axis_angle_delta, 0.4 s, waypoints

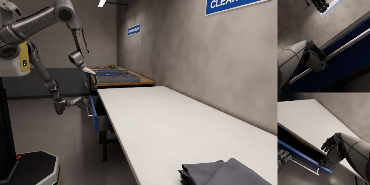R 560 -108 953, -5 0 -100, 100 0 -5, 40, tips 14 23 134, 25 79 135, 7 78 136, -12 79 131. L 540 19 739, 77 1 -64, -64 0 -77, 0, tips 17 -42 133, 28 -51 133, 6 -50 133, -12 -55 129. Base. Camera 484 -1405 1227, 33 91 -24, 94 -33 3

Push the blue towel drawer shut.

right position: 0.0 0.0 0.0; rotation: -0.52 -0.85 -0.07 0.3; gripper: 3.9; thumb: 0.0 0.0 0.0; middle: 0.0 0.1 -0.1; ring: 0.0 0.0 0.0
left position: 4.8 0.0 0.4; rotation: -0.37 0.68 -0.63 0.2; gripper: 0.1; thumb: 0.2 -2.6 -1.2; index: -0.6 1.0 -0.5; middle: 0.0 0.1 -0.1; ring: 0.0 0.0 0.0
base: 0.0 0.0 0.0
